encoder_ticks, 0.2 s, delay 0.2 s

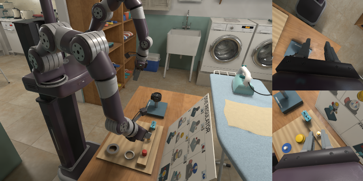R joints 16 52 29 88 92 44 11, 497 -155 894, 35 62 -70, 90 -44 6, 24. L joints 0 26 15 119 0 36 22, 325 188 1005, -27 0 -96, -37 92 10, 46. Torso joints 799. Base. Camera 621 -679 1453, -27 81 -52, 95 32 1
2232,2636,2379,3051,3096,2547,2170,24,2049,2343,2214,3407,2053,2456,2298,46,799,0,0,2048

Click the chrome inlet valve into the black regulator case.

2251,2665,2372,3039,3085,2548,2214,44,2048,2343,2214,3407,2053,2456,2299,46,799,0,0,2048
